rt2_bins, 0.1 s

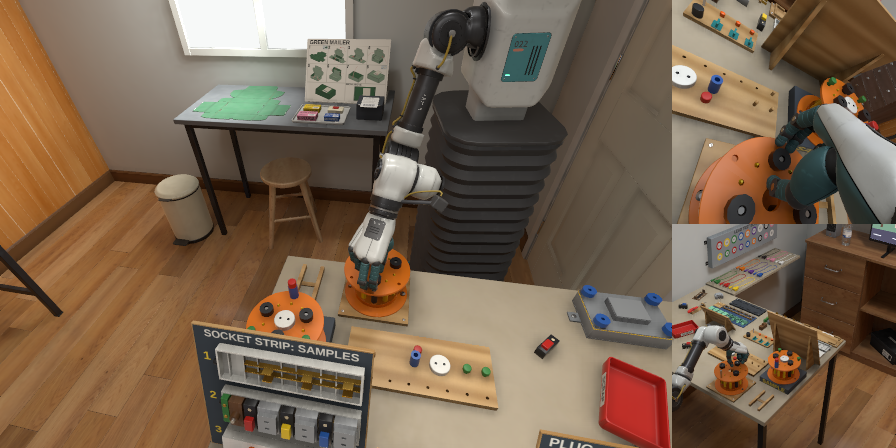R 484 -359 111, -1 0 -100, 90 -44 -1, 35, tips 14 23 124, 24 73 125, 6 73 125, -10 41 60, -22 40 55. Base. Camera 978 -398 685, -76 -6 -65, -5 100 -4

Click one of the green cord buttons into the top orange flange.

0 128 128 128 128 128 128 165 128 128 128 128 127 128 128 128 128 128 128 129 128 128 129 128 128 128
